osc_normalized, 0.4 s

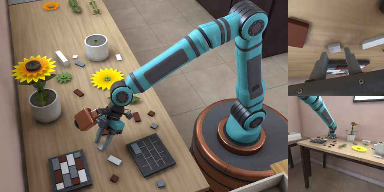R 833 -148 26, 55 12 -82, -20 98 0, 36. Camera 1146 567 1017, -43 -58 -69, -80 59 0

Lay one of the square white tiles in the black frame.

[0.005, 0.002, -0.006, 0.000, 0.000, 0.000, 0.35]
